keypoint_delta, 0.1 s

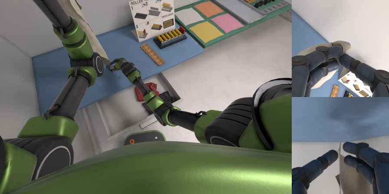R -275 658 552, -85 46 25, -28 0 -96, 7, tips 0 -12 144, 12 12 146, -12 12 146. L -299 103 526, -41 53 74, 51 -54 67, 0, tips 0 6 141, 12 -6 144, -12 -6 144. Base. Head -9 66. Camera 1544, 0 91 41, 100 0 0

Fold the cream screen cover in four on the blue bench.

R500500500501500504499500496t500500501i500501501m500500501 L500500500500500500500500500t500480488i500516492m500516491 B500500500
